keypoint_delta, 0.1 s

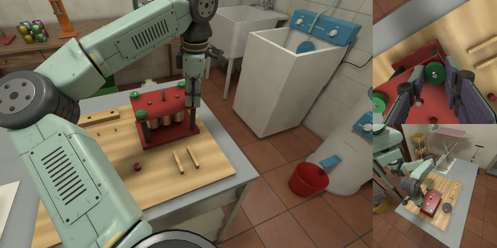R 22 324 443, 0 100 0, -13 0 -99, 27. Base. Head -10 45. Camera 492, 0 70 71, 100 0 0

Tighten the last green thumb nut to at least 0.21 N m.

R500501500505500470495500530 B500500500
